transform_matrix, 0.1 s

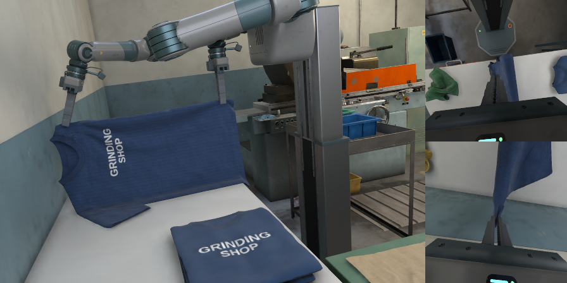R 868 -36 1134, 37 0 -93, 0 100 0, 7. L 282 -35 1132, 0 0 -100, 0 100 0, 4. Base. Camera 618 1250 1287, -21 -95 -23, -97 24 -11
right matrix: -0.928 -0.001 0.373 0.868 0.001 1.000 0.005 -0.036 -0.373 0.005 -0.928 1.134; gripper: 0.007
left matrix: -1.000 0.003 0.002 0.282 0.003 1.000 -0.003 -0.035 -0.002 -0.003 -1.000 1.132; gripper: 0.004
base: 0.000 0.000 0.000

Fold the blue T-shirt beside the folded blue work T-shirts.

right matrix: -0.921 0.025 0.388 0.875 0.029 1.000 0.003 -0.044 -0.388 0.014 -0.922 1.150; gripper: 0.008
left matrix: -1.000 0.029 0.001 0.291 0.029 1.000 -0.003 -0.028 -0.001 -0.003 -1.000 1.149
